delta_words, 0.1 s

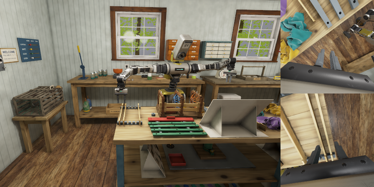R -165 466 1311, 0 100 0, -100 0 -4, 46. L 916 312 1549, 0 100 0, -69 0 72, 19. Base. Camera 1403, 0 28 96, 100 -1 0

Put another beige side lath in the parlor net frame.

R down 13 close 24 L right 0 B500500500
